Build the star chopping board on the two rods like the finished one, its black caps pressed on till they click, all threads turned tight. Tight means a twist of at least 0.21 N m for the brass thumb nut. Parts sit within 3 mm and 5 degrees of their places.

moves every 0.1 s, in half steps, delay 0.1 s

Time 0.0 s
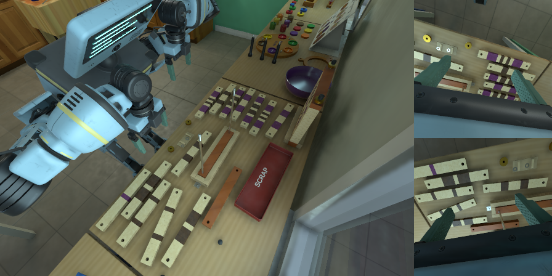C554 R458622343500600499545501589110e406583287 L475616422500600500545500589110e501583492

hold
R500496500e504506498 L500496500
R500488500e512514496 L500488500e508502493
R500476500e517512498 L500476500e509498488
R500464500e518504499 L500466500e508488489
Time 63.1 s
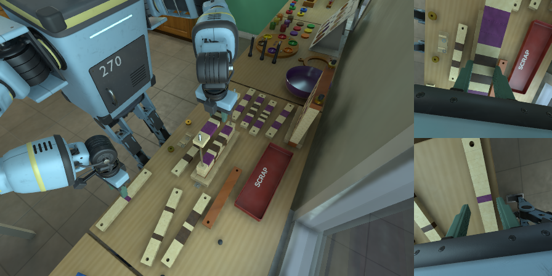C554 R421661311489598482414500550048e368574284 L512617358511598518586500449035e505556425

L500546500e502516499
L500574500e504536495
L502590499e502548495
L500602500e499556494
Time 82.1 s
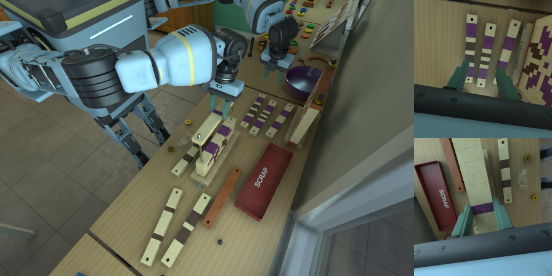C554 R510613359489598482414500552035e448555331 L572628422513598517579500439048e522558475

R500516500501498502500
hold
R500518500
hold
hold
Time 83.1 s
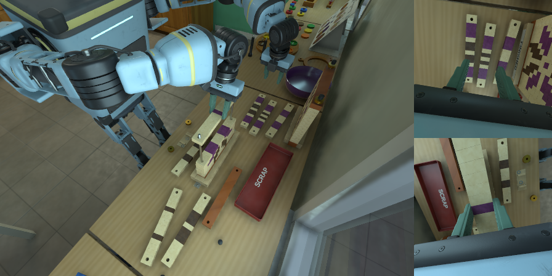C554 R510613359489598482414500551035e448555330 L572628422513598517579500439048e522558475

R499502498500494500500
R499506498
R499510498
R499508498500504500500
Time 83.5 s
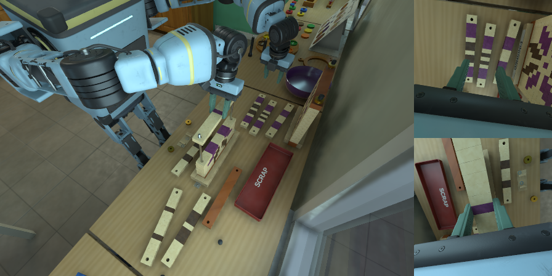C554 R510613359490598481413500549035e448555330 L572628422513598517579500439048e522558475

R499504498500510500500
R497506499
hold
R499512498501500502500
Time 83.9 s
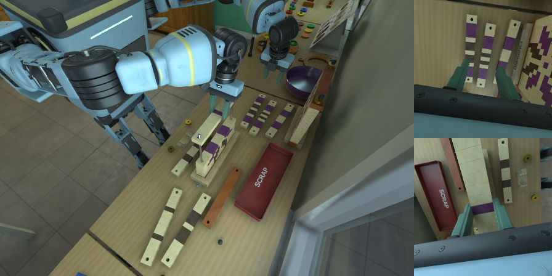C554 R510613359490598482414501551035e448555330 L572628422513598517579500439048e522558475

R499516498501498502500
hold
hold
hold
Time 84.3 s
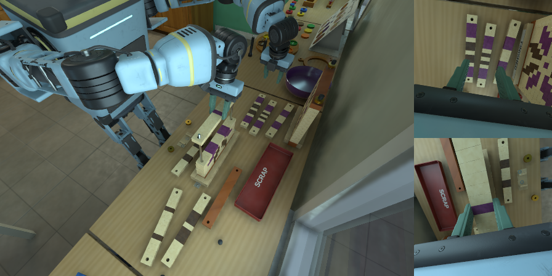C554 R510613359490598482414500551035e448556330 L571628422513598517579500439048e522558475

hold
R500504500503498501500
R501492502504498500500
R501490502
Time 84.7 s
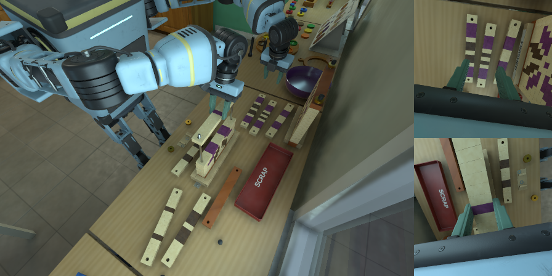C554 R510613359489598483414499551035e448556330 L572628422513598517579500439048e522558475

hold
R499500503500496500500
R501504502500494500500
R500508500
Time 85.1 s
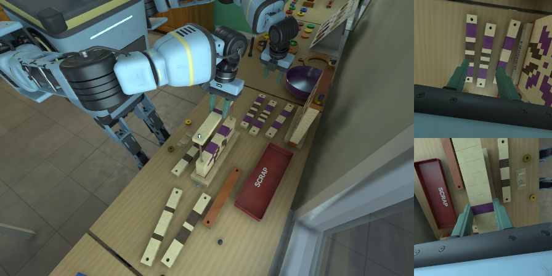C554 R510612359490598483413500549035e448555330 L572628422513598517579500439048e522558475

R500508500
R500506500500504500500
R500506500500510500500e499498503
R500504500
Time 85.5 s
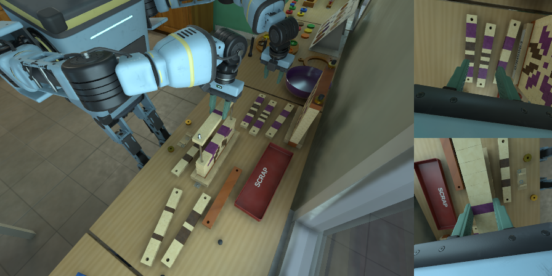C554 R510614359490598483414500551035e448556330 L572628422513598517579500439048e522558475

R500504500
R498508501500502500500
R500512500500498500500
hold
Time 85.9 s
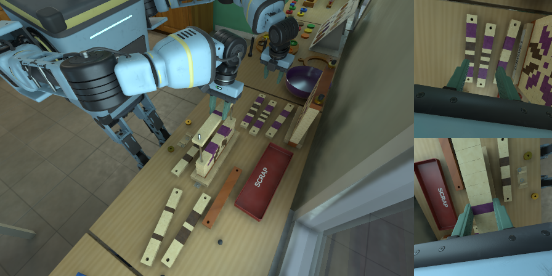C554 R510615359491598484414500551035e448556329 L572628422513598517579500439048e522558475

hold
hold
R498526501
R498554501
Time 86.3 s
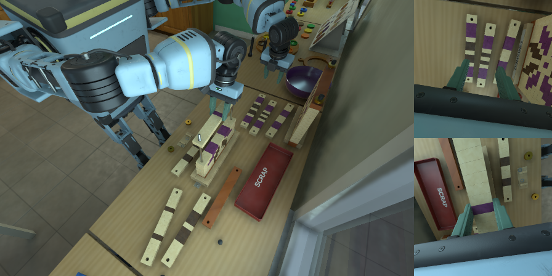C554 R510616359491598484414500551036e448557329 L572628422513598517579500439048e522558475

R498588501497500504500
R499626498497498504500e510562506
R503606496e506550506
R500582500e503542510
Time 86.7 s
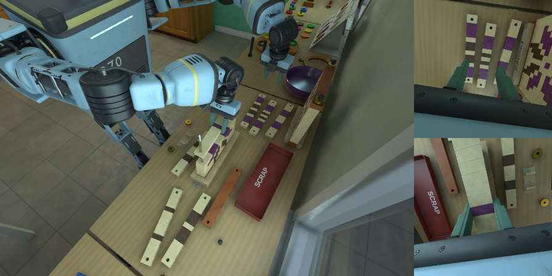C554 R510637359489598482414499550035e450568331 L572628422513598517579500439048e522558475

R496562502e503534510
R500536500e502520504
R499516498
hold
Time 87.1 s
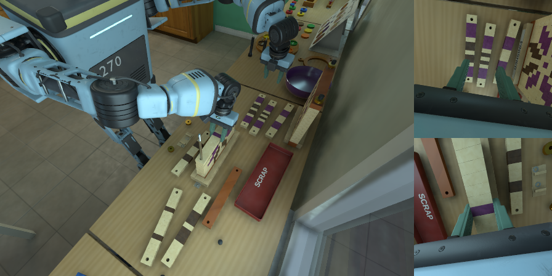C554 R510647359489598482414500550035e450573332 L572628422513598517579500439048e522558475

R500500500
hold
R500502500500500500513
hold
hold
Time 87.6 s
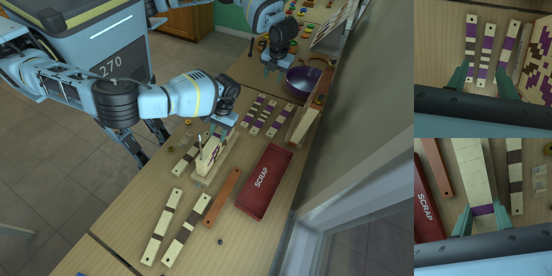C554 R510647359489598481414500550035e450573332 L572628422513598517579500439048e522558475

hold
hold
hold
R500494500
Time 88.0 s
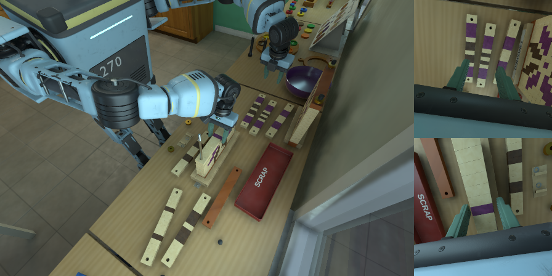C554 R510647359489598482413500550048e450573332 L572628422513598517579500439048e522558475

R500476500
R495456498
R464454488
R433462477
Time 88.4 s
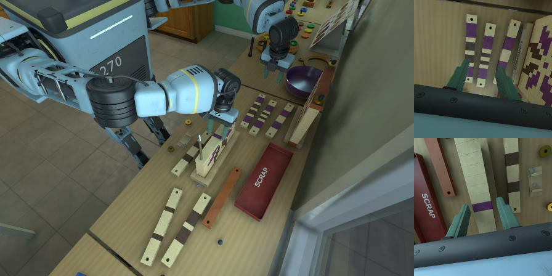C554 R507639358490598482413500550048e448568327 L572628422513598517579500439048e522558475

R410478469e448468421
R401492465e441474421
R400502463e437484425
R402506462e435492431
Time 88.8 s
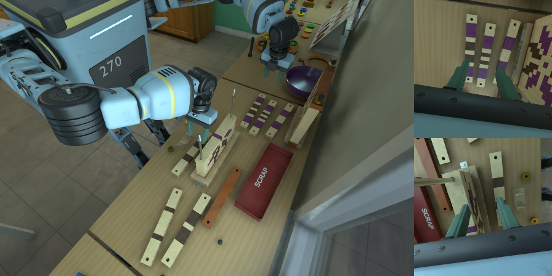C554 R486637351490598482413501550048e436563310 L572628422513598517579500439048e522558475

R408510452e431494435
R416520441501502502500e428502439
R431530428e428510446
R450538420e431516456
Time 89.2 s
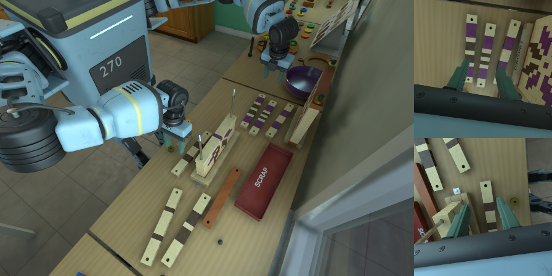C554 R469641338490598482414500551048e420563297 L572628422513598517579500439048e522558475

R467546413e438518465
R481552410
R490554410
R496552409
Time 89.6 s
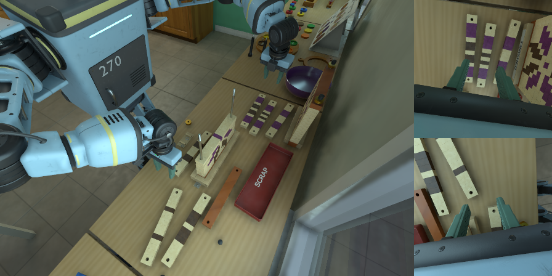C554 R464651318489598483414499551048e408568291 L572628422513598517579500439048e522558475

R498550412
R496548418
R496536438
R499524460497500499500e496504497
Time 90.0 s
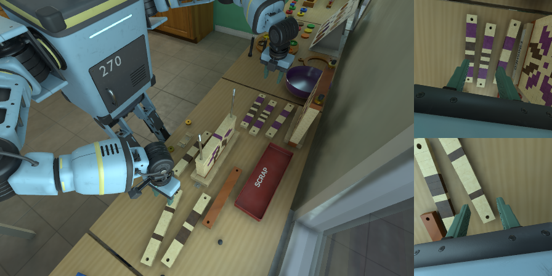C554 R463661301489598483414499551048e403573289 L572628422513598517579500439048e522558475

R501512481
hold
hold
hold
